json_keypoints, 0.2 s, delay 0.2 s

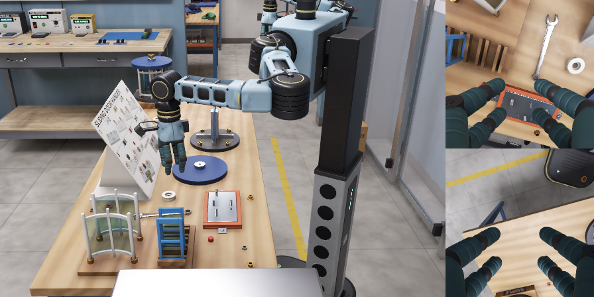R 366 -409 322, 2 2 -100, -26 96 1, 40, tips 19 -28 131, 19 28 131, -19 28 131, -19 -29 131. L 199 531 194, -2 0 -100, 75 -66 -1, 29, tips 19 23 130, 19 -23 131, -19 -23 131, -19 23 131. Base. Camera -458 1372 755, 46 -77 -44, -86 -51 -1
{"right": {"points": [363.5, -410.8, 442.1, 373.6, -438.0, 321.8, 357.7, -380.0, 322.4], "thumb": [18.6, -27.9, 130.8], "index": [18.6, 28.4, 130.6], "middle": [-18.6, 28.2, 130.9], "ring": [-18.6, -28.7, 131.0]}, "left": {"points": [200.7, 531.0, 314.0, 217.4, 514.9, 193.7, 180.2, 547.5, 194.4], "thumb": [18.6, 22.7, 130.5], "index": [18.6, -23.0, 131.1], "middle": [-18.6, -22.8, 130.9], "ring": [-18.6, 22.7, 130.6]}, "base": [0.0, 0.0, 0.000]}

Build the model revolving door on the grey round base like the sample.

{"right": {"points": [363.5, -410.7, 442.0, 373.6, -438.0, 321.7, 357.7, -379.9, 322.3], "thumb": [18.7, -28.3, 131.0], "index": [18.6, 29.2, 130.6], "middle": [-18.6, 28.7, 131.0]}, "left": {"points": [134.5, 631.5, 308.8, 146.4, 612.1, 188.4, 119.0, 653.9, 189.3], "thumb": [18.6, 23.4, 130.4], "index": [18.6, -23.8, 130.8], "middle": [-18.6, -23.4, 131.0], "ring": [-18.6, 23.7, 130.6]}, "base": [-0.2, 0.1, 0.000]}
